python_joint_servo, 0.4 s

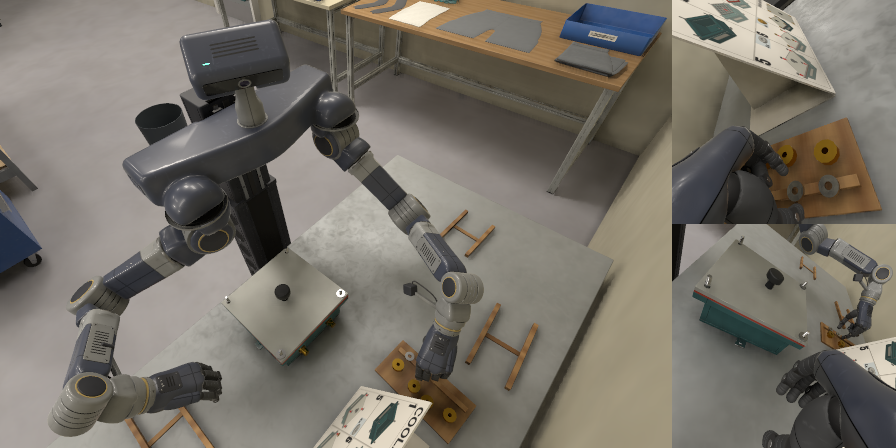R joints 107 71 -69 95 110 -109 -80, 266 -436 142, 0 -1 -100, 26 97 -1, 40, tips 15 19 124, 21 74 126, 4 74 125, -13 75 122, -28 76 109. L joints 4 58 -43 56 62 -74 -44, 583 -39 40, 0 0 -100, -26 97 0, 20, tips 15 -22 124, 15 -71 126, 6 -44 74, -10 -41 66, -22 -39 59. Torso joints 571. Base. Camera 654 -360 916, -47 45 -76, 73 68 -5
right.servo_j([1.864, 1.232, -1.203, 1.656, 1.922, -1.908, -1.395])
right.gripper.move(0.040)
right.move_thumb(0.015, 0.019, 0.124)
right.move_index(0.021, 0.074, 0.126)
right.move_middle(0.004, 0.074, 0.125)
right.move_ring(-0.013, 0.075, 0.122)
right.move_little(-0.028, 0.076, 0.109)
left.servo_j([0.063, 1.009, -0.757, 0.974, 1.077, -1.299, -0.768])
left.gripper.move(0.020)
left.move_thumb(0.015, -0.022, 0.124)
left.move_index(0.015, -0.071, 0.126)
left.move_middle(0.006, -0.044, 0.074)
left.move_ring(-0.010, -0.041, 0.066)
left.move_little(-0.022, -0.039, 0.059)
torso.move(0.571)
base.move(0.000, 0.000, 0.000)

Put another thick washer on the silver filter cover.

right.move_middle(0.004, 0.073, 0.125)
right.move_little(-0.028, 0.077, 0.109)
left.servo_j([0.061, 0.989, -0.758, 0.959, 1.072, -1.278, -0.787])
left.move_index(0.014, -0.071, 0.126)
left.move_ring(-0.010, -0.041, 0.065)
left.move_little(-0.021, -0.039, 0.059)
